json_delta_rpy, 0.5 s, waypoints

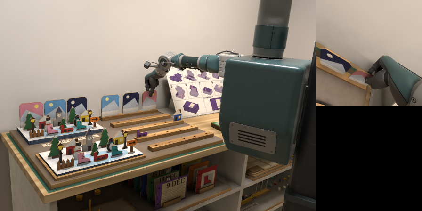R 718 -504 919, 6 -3 -100, 92 -40 7, 0, tips 15 38 124, 17 52 126, 7 44 66, -10 41 59, -22 40 53. Base. Camera -129 763 1280, 51 -82 -27, -84 -54 6

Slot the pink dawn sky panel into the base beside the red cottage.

{"arm": {"position": {"x": -0.5, "y": 0.9, "z": 46.7}, "thumb": {"thumb_x": 2.0, "thumb_y": 10.0, "thumb_z": -3.0}, "index": {"index_x": 1.3, "index_y": -11.3, "index_z": -4.3}, "middle": {"middle_x": 0.0, "middle_y": 1.0, "middle_z": -3.6}, "ring": {"ring_x": 0.1, "ring_y": 1.8, "ring_z": -2.7}, "little": {"little_x": -0.3, "little_y": 1.9, "little_z": -2.7}}}
